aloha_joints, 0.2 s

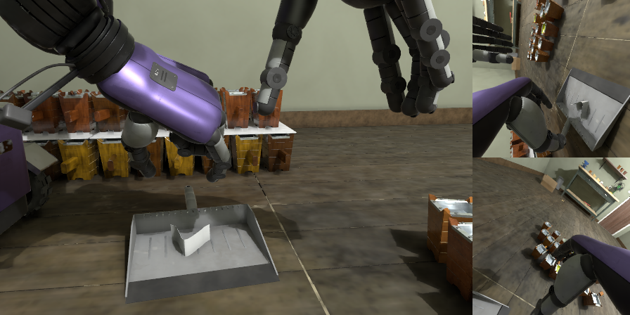R joints 58 15 -50 88 9 -76 49, 901 -104 294, 0 0 -100, 100 0 0, 168, tips 26 -18 216, 37 182 218, 7 183 219, -22 184 213, -49 181 180. L joints 58 -1 -85 74 -6 -104 56, 670 39 155, -5 65 -76, -99 5 11, 61, tips 27 -22 218, 27 -141 219, 11 -77 130, -17 -70 116, -37 -68 104. Torso joints 92. Camera 713 -553 333, 10 96 -25, 99 -10 -1
[1.008, -0.021, -1.485, 1.288, -0.101, -1.811, 0.985, 0.36, 0.027, -0.022, 0.218, 0.027, -0.141, 0.219, 0.011, -0.077, 0.130, -0.017, -0.070, 0.116, -0.037, -0.068, 0.104, 1.006, 0.264, -0.877, 1.533, 0.161, -1.322, 0.854, 1.00, 0.026, -0.018, 0.216, 0.037, 0.182, 0.218, 0.007, 0.183, 0.219, -0.022, 0.184, 0.213, -0.049, 0.181, 0.180, 0.092]

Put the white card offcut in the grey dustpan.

[1.026, -0.003, -1.480, 1.343, -0.068, -1.890, 0.958, 0.36, 0.027, -0.022, 0.218, 0.027, -0.142, 0.219, 0.011, -0.077, 0.130, -0.017, -0.070, 0.116, -0.037, -0.069, 0.104, 1.004, 0.264, -0.877, 1.533, 0.159, -1.319, 0.856, 1.00, 0.026, -0.018, 0.216, 0.037, 0.182, 0.218, 0.007, 0.183, 0.219, -0.022, 0.184, 0.213, -0.049, 0.181, 0.180, 0.092]
